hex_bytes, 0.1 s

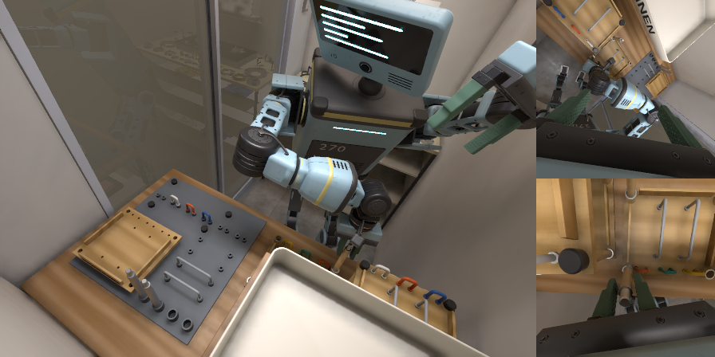R 291 639 367, -5 98 -17, -97 0 25, 28. L 323 198 333, -43 90 -1, -89 -42 -17, 110. Base. Camera 780, 7 70 71, 100 -10 0

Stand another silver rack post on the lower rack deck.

81B800765800800800BF8800800800800800800000800800800
